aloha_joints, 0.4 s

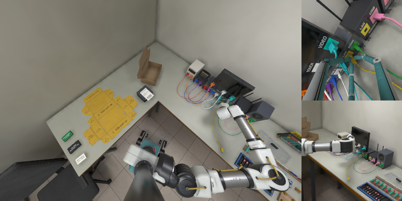R joints 115 66 -117 96 -134 50 69, 751 -458 46, 73 -27 -63, -60 18 -78, 11, tips 0 -8 198, 13 7 200, -11 6 200. Torso joints 234. Base. Camera 161 15 931, 34 16 -93, 42 -91 -1
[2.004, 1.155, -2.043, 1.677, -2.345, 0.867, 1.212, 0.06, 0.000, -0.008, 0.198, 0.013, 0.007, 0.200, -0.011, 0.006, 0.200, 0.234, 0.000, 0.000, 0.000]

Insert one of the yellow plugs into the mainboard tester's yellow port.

[2.004, 1.132, -2.058, 1.620, -2.323, 0.826, 1.197, 0.00, 0.000, -0.009, 0.199, 0.007, 0.005, 0.199, -0.007, 0.004, 0.199, 0.235, 0.000, 0.000, 0.000]
